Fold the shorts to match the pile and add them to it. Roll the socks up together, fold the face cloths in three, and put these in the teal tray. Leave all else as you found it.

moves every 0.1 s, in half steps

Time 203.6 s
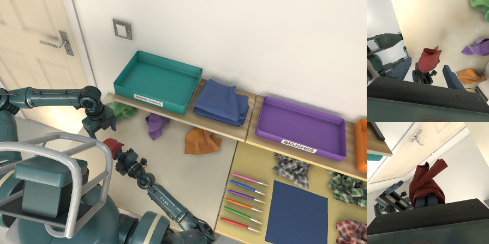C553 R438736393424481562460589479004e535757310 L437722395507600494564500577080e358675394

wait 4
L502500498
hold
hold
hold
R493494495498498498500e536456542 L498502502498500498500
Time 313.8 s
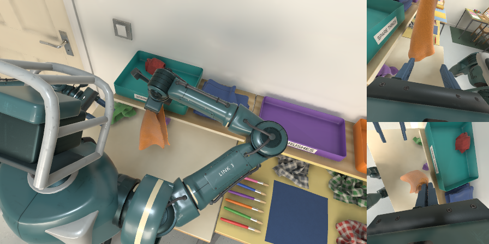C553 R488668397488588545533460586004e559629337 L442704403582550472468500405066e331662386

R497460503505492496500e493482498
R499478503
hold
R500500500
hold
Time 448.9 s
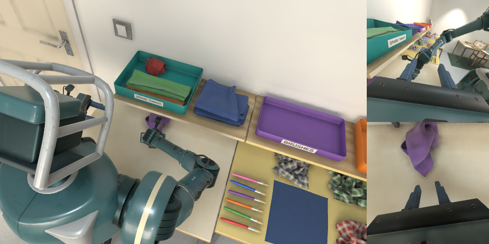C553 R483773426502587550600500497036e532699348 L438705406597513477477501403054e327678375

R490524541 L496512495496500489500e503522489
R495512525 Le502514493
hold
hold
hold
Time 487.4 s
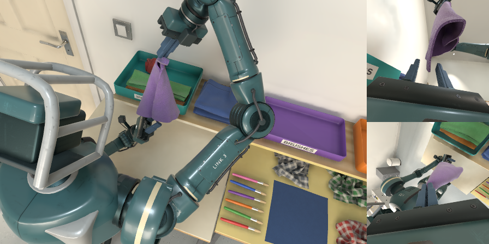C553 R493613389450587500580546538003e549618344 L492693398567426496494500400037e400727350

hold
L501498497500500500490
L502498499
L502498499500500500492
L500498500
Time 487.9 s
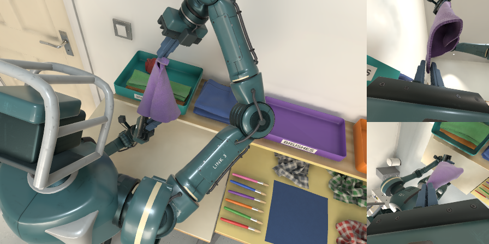C553 R493613389450587500580546538003e549618344 L493692397567426496494500400014e400727350

L499498498500500500495
L499498498
L501498497500500500495
hold
L500498500
L500498500
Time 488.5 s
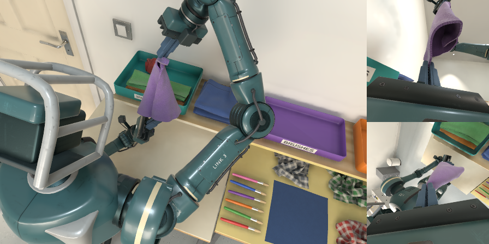C553 R493613389450587500580546538003e549618344 L493692397567426496494500400003e400727350

L500498500
hold
hold
hold
hold
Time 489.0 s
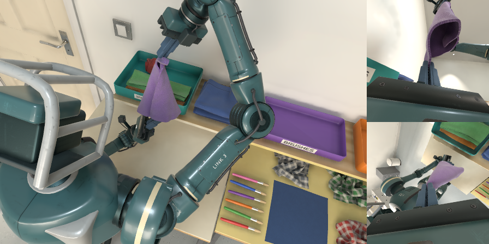C553 R493613389450587500580546538003e549618344 L493692397567426496494500400003e400727350

hold
hold
R505498496503500501500 L492496501501500504500
R510496492505498503500 L484494501503498508500e479504494
R515498489508496504500 L476490504504498513500e473506490
R519500487510496505500 L472488503506498517500e469506489
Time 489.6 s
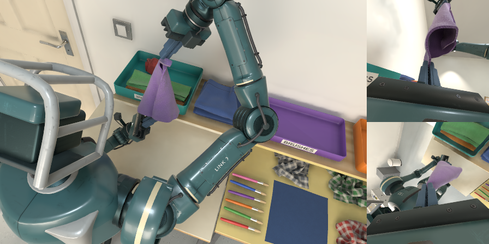C553 R495613388448586503579546541003e551619342 L489690398572431495495502400003e397728349

R525500486510496505500 L466486507506498519500e458504493
R524502484510496505500 L463484508507496521500e448502502
R524506484513494506500 L460484507507496521500e437498512
R522510484513494506500 L460482507507496521500
R523512486511496507500 L462482506507498521500
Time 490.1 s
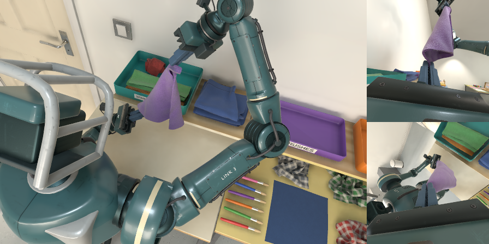C553 R502615383444582510574545549003e558624336 L479686400584447493497508400003e382728351

R521516487510496505500 L464482506507498521500
R521518487512494504500 L464482506507496521500
R519520487513494506500 L466482505508496523500
R520524489513494506500 L466484505508496523500
R518526490511496507500 L466484507507496521500
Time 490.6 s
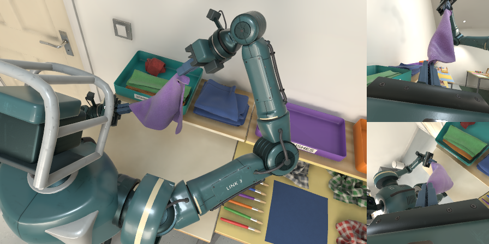C553 R507620380439577516570543557003e565632329 L469681401594465494498513401003e364722359

R516528491511496507500 L468484506507498521500
R516530491512496504500 L470482506508498523500
R515532493512494504500 L470484506508496523500
R515532493513494506500 L470484506507496521500e438440535
R513536496511494507500 L472482505507496521500e442436534
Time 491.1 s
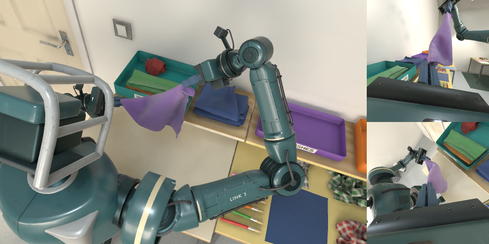C553 R510629378434572522565540564003e570641320 L461677403599485495498519402003e347709368

R511536496511496507500 L474484504507498521500
R509538497513496506500 L476484504508498523500
R509540497512496504500 L478484503508496523500
R509542497512496504500e509522457 L478482505508496523500
R508544499513494506500e508518453 L478484505507496521500
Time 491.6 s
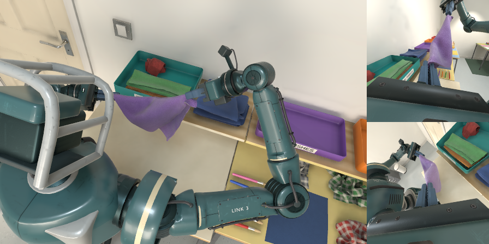C553 R513639377429566527560536571003e573649309 L455672405600506498496526403003e335691376

R507544502513494506500e506520456 L480484504507498521500
R505544503513496506500 L484484503508498523500
R503546501510496505500 L486482502508498523500
R503548501510496505500 L486484502508496523500
R503546503512496504500 L486484502508496523500
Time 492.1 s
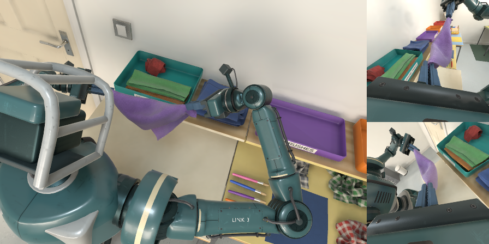C553 R514652378425558530555532577003e574654299 L451668406596526502493531405003e330677380

R502546506513496506500 L488484502507496521500
R500548506513496506500 L491484503507496521500
R496548508512494504500 L492482503508498523500
R496548508512494504500 L492482503508498523500
R495548510512496504500 L494484502508496523500
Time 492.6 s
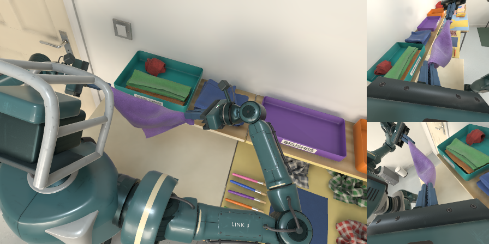C553 R513664379420551533550526583003e574657292 L448664407589545507489536407003e332670385

R493548511513496506500 L496484501507496521500
R492546509513496506500 L498484501507498521500
R491546511510496505500 L498484501508498523500
R489546512510496505500 L498484501508498523500
R487544513512496504500 L500484500508496523500
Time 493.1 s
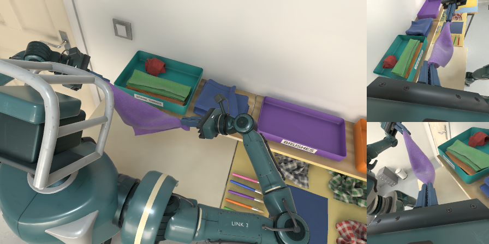C553 R510676382416542535546520587003e573660291 L448659407578561513485539409003e340665394

R485542513513496506500 L503482501507496521500
R484542514513494506500 L504482501507496521500
R482542516512494504500e499518515 L504484501508498523500
R480540517512496504500 L504484501508498523500
R480538517512496504500 L504484501508496523500
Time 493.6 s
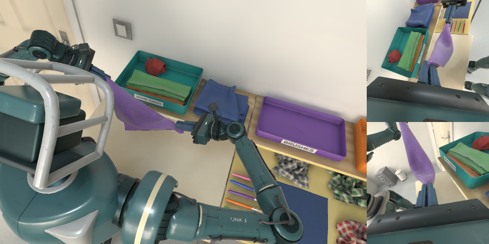C553 R505687387413534535541512590003e573665295 L449655407564574520479542411003e351657402

R478538516512496504500e499518511 L506484500508496523500e539452521
R477534518511496507500e492532521 L506484500508496523500e539448515
R473532520511496507500 L506482500507498521500
R471532520512496504500 L508482499507498521500
R473526520512496504500 L509484501507498521500
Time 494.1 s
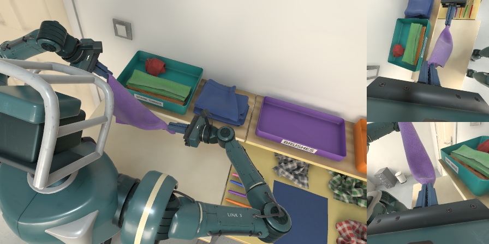C553 R499696392410525535537504593003e571674301 L451650407547584527473543414003e362645407

R475522514510496505500 L506486500506496519500
R479518513508496504500 L504490501504498513500
R482512510507498502500 L504492499503498509500e515472499
L502496499502500506500e505476496
R496502501
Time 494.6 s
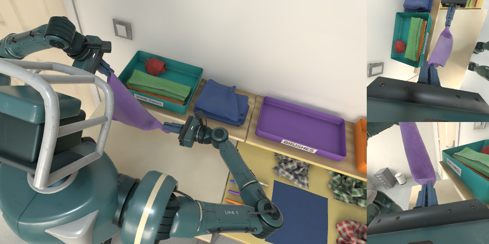C553 R494699394409521535535500594003e568680305 L452648407538587531470543414003e368637408

R500500500 L500500500
hold
hold
hold
hold
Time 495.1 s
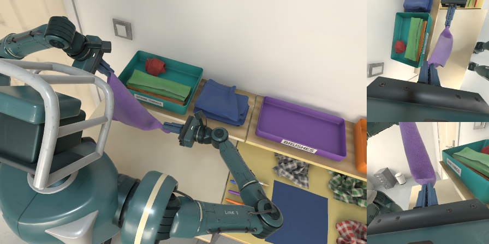C553 R494699394409521535535500594003e568680305 L452648408538587530470543414003e368637408

hold
hold
hold
hold
hold
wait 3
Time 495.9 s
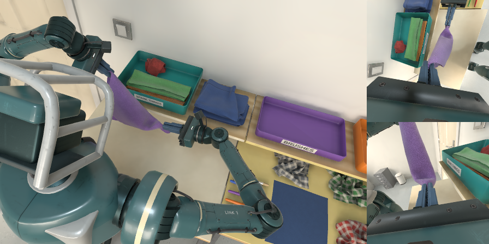C553 R494699394409521535535500593003e568680305 L452648408538587530470543414003e368637408

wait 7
R502502499500500500515
R504506499500500500534
R508512497501500504500
R511518494503500509539
R511526490505500515500e486536484
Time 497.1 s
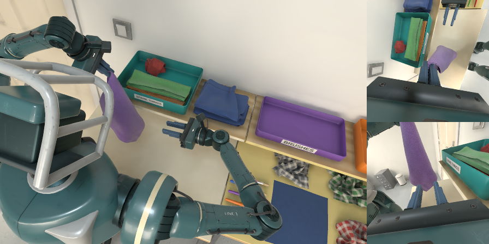C553 R496702394408517535536500593034e568682304 L452648408538587530470543414003e368637408

R513528489508500516500e481544481
R510520492506500511500e485532486
hold
hold
hold
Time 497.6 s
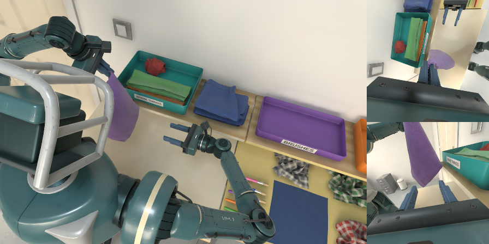C553 R498706392407509535536499593055e565688301 L452648408538587530470543414003e368637408

hold
hold
hold
hold
hold
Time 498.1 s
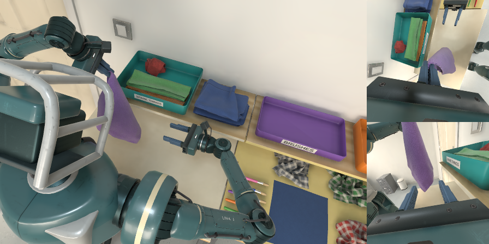C553 R498705392407509535536499593055e565688301 L452648408538587530470543414003e368637408

hold
hold
hold
hold
hold
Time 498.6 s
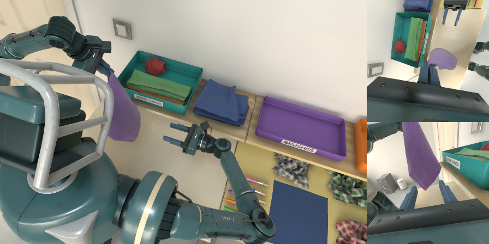C553 R498705392407509535536499593055e565688301 L452648408538587530470543414003e368637408

hold
hold
hold
hold
hold
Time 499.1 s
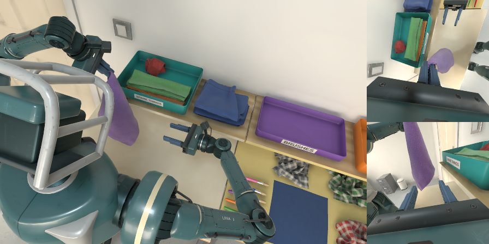C553 R498705392407509535536499593055e565688301 L452648408538587530470543414003e368637408

hold
hold
hold
hold
hold
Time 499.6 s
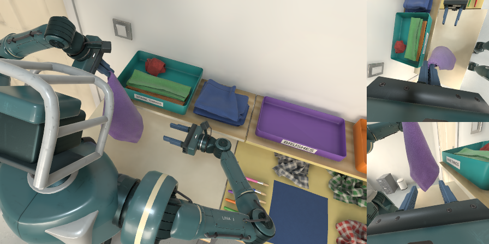C553 R498705392407509535536499593055e565688301 L452648408538587530470543414003e368637408

hold
hold
hold
hold
hold
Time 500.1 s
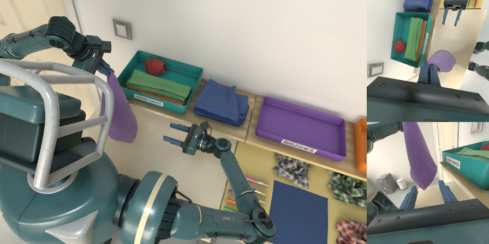C553 R498705392407509535536499593055e565688301 L452648408538587530470543414003e368637408

hold
hold
hold
hold
hold
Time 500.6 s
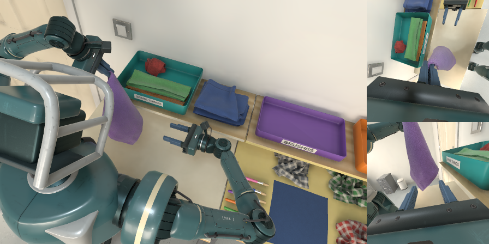C553 R498705392407509535536499593055e565688301 L452648408538587530470543414003e368637408

hold
hold
hold
hold
hold
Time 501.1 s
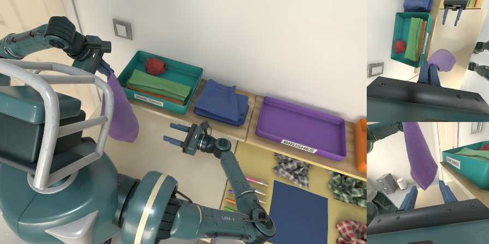C553 R498705392407509535536499593055e565688301 L452648408538587530470543414003e368637408

hold
hold
hold
hold
hold
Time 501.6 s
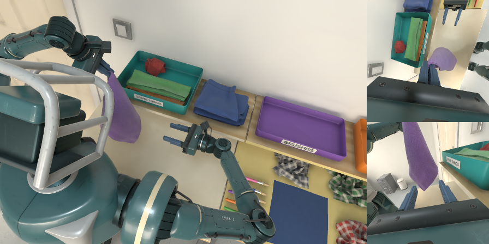C553 R498705392407509535536499593055e565688301 L452648408538587530470543414003e368637408

hold
hold
hold
hold
hold
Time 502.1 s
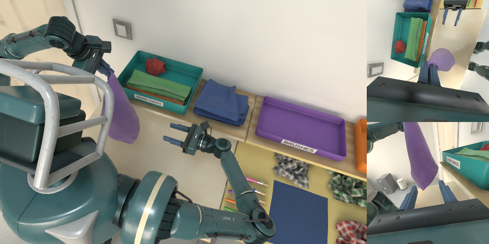C553 R498705392407509535536499593055e565688301 L452648408538587530470543414003e368637408

hold
hold
hold
hold
hold
